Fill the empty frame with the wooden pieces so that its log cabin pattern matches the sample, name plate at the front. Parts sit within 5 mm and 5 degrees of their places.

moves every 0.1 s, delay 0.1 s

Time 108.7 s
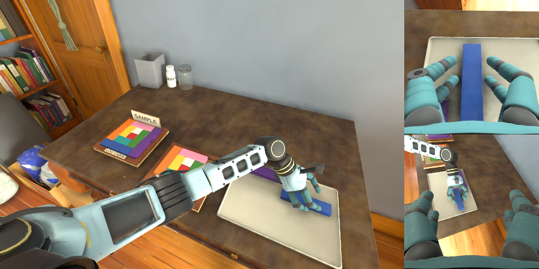C543 R618559308449560561569486572112t519434631i519566631m481566631r481434631e623567214 L584636328565569469458500409044t519530631i519470631m481470631r481530631e482595305

hold
hold
hold
L498498500
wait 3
L498499499
hold
L498499499
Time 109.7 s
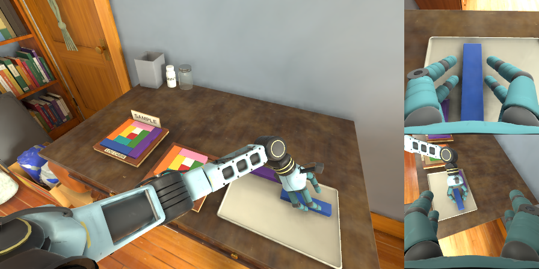C543 R618559308449560561569486572112t519434631i519566631m481566631r481434631e623567214 L584636328565569469458500409044t519530631i519470631m481470631r481530631e482595305

hold
Lt500495500i500505500m500505500r500495500
hold
L498500498t500495500m500505500r500495500
Lt500496500i500505500m500505500r500495500
Lt500492498i500511497m500512497r500488497
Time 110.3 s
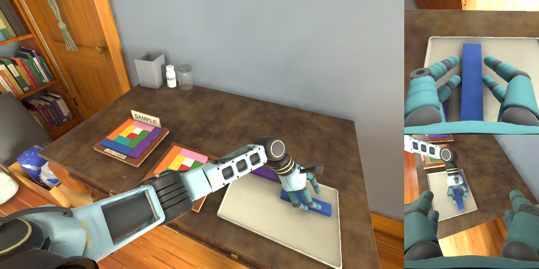C543 R618559308449560561569486572112t519434631i519566631m481566631r481434631e623567214 L584636328565569469458500409036t519526631i519474631m481474631r481526631e482595305

Lt500483494i500525491m500526490r500474490
Lt500479491i500531485m500533484r500467484
Lt500506502i500493503m500501501r500499501
L499493499t500513505r500500501
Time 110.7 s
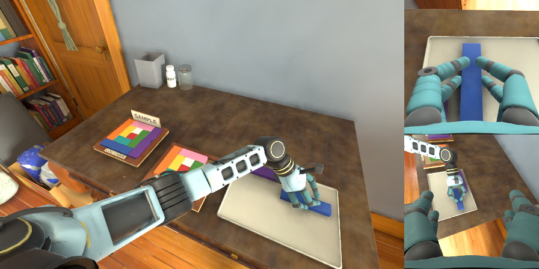C543 R618559308449560561569486572112t519434631i519566631m481566631r481434631e623567214 L584636328565569469458500409000t519509626i519495624m481477630r481523631e482595305

L499482499
L493469500r500498500
L484456502m500503499r500497499
L468455504r500496499
